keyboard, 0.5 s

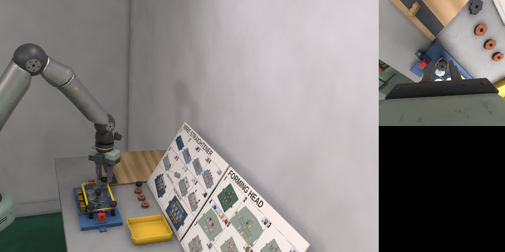R -276 747 1439, -1 100 0, 94 0 -34, 34. Base. Camera 807, 2 33 94, 100 -7 0

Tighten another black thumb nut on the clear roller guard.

> s1 q60
